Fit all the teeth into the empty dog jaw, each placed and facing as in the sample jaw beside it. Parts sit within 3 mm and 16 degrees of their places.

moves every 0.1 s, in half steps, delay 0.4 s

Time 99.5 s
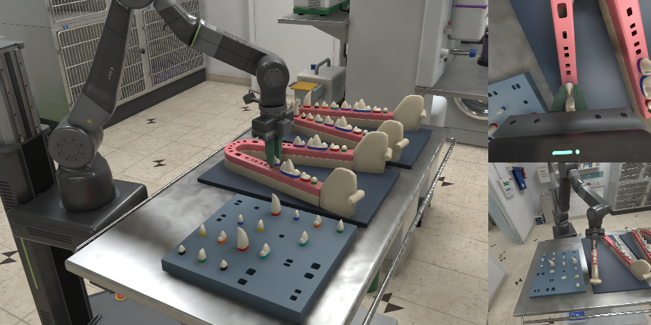C527 R513640523500600500568500574015e438528535

R496500499500500500510
R496500499500500500508
hold
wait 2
R498500500
hold
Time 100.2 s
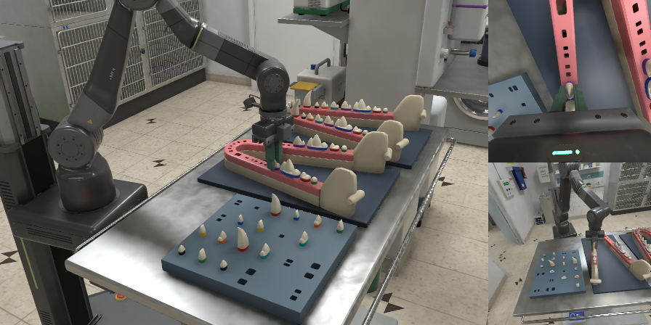C527 R513642523500600500567500574015e439528535

hold
hold
R498476498
R499454496
R501442485500506500500
R504442470500516500504
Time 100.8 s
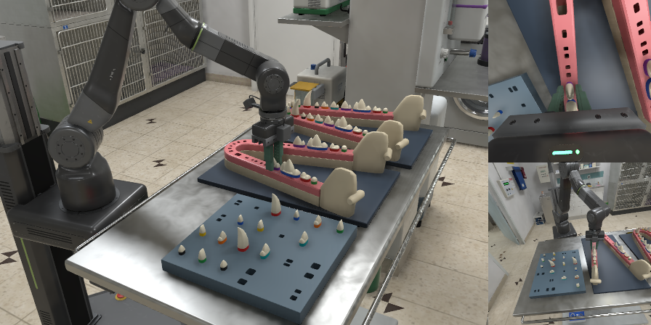C527 R513642523500600500568500574023e439528535

R510454443500532500500
R516470415500548500500
R521492393500560500500
R522508380500568500500
R525520374500570500500
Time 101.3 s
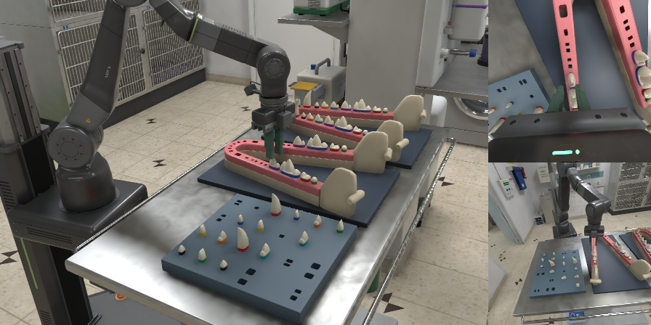C527 R514630518500600500574500568023e434526531

R525526374500570500500
R523532374500570498500
R522534378498570498500
R520532389498564500500
R518528406498554500500
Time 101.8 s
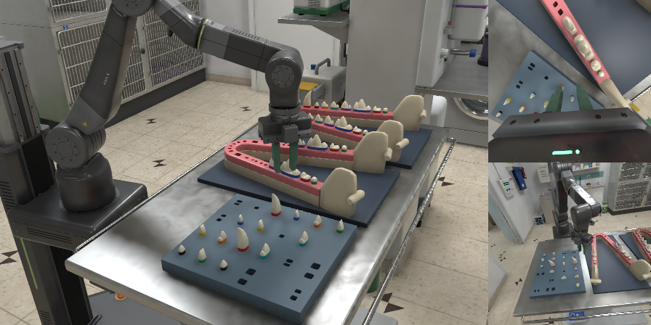C527 R520630487499600501599501514027e444533517

R512524434498538498500
R508518461500522498500
R502508483
R499500496500502500500
hold
